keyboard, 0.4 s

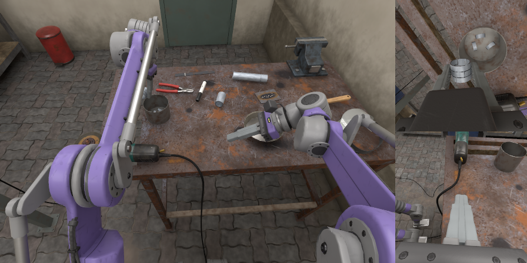R 106 534 372, -82 58 3, 4 0 100, 0. L -200 535 579, -20 98 8, 90 21 -39, 35. Camera 665, 0 80 60, 100 0 0

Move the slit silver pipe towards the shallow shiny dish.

L> d48 s10 q17 x10
